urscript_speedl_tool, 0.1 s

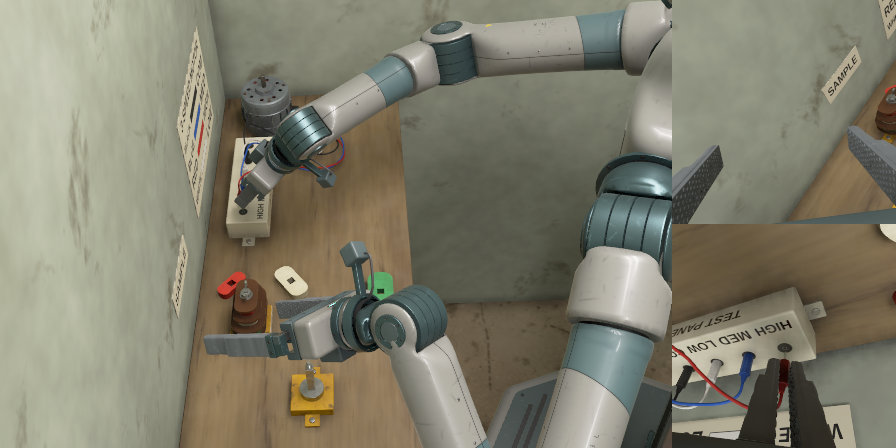R -230 1167 1199, -50 82 27, -49 -1 -87, 11. L -160 942 722, -78 49 38, 59 40 70, 128. Base. Camera 1257, -4 72 69, 100 5 0

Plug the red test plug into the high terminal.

speedl(in_tool([0.007, -0.006, 0.013, 0.00, 0.00, 0.00]), a=5) # right
rq_move(255) # right
speedl(in_tool([0.000, 0.000, 0.000, 0.00, 0.00, 0.00]), a=5) # left
rq_move(0) # left
set_base([0.000, 0.000, 0.00])
